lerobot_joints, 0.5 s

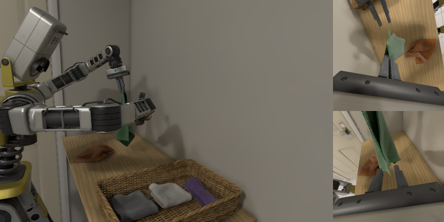R joints 96 37 -98 87 -33 47 -65, 495 -1 251, -2 87 -50, 100 3 0, 30. L joints 115 34 -80 86 107 -99 117, 476 124 386, 20 -19 -96, -84 48 -27, 3. Torso joints 445. Base. Camera 181 -1028 532, 43 88 -21, 90 -43 4
{"right_j1.pos": 96.2, "right_j2.pos": 37.4, "right_j3.pos": -97.9, "right_j4.pos": 87.4, "right_j5.pos": -32.9, "right_j6.pos": 47.4, "right_j7.pos": -65.1, "right_grip.pos": 27, "left_j1.pos": 115.0, "left_j2.pos": 34.5, "left_j3.pos": -80.1, "left_j4.pos": 86.1, "left_j5.pos": 106.8, "left_j6.pos": -98.8, "left_j7.pos": 116.7, "left_grip.pos": 2, "t1.pos": 445.3, "forward.pos": 0.0, "left.pos": 0.0, "turn_left.pos": 0.0}

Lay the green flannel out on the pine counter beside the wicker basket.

{"right_j1.pos": 94.2, "right_j2.pos": 32.8, "right_j3.pos": -98.5, "right_j4.pos": 86.7, "right_j5.pos": -34.6, "right_j6.pos": 43.0, "right_j7.pos": -64.0, "right_grip.pos": 20, "left_j1.pos": 115.0, "left_j2.pos": 34.5, "left_j3.pos": -80.1, "left_j4.pos": 86.1, "left_j5.pos": 106.8, "left_j6.pos": -98.8, "left_j7.pos": 116.8, "left_grip.pos": 0, "t1.pos": 445.3, "forward.pos": 0.0, "left.pos": 0.0, "turn_left.pos": 0.0}
